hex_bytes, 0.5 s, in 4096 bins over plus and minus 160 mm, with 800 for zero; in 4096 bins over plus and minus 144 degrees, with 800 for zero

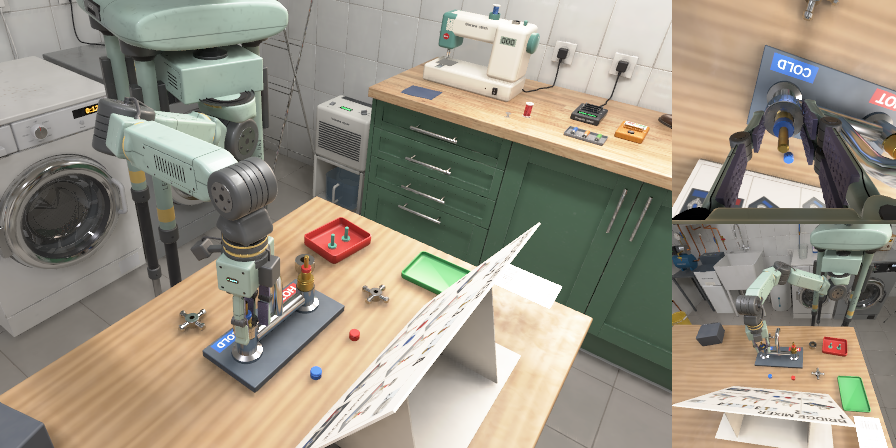R -102 596 585, 0 100 -1, 32 1 95, 38. Base. Camera 681, 3 56 83, 100 -6 0

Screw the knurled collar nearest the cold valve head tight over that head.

8008008008008008028F1800800800
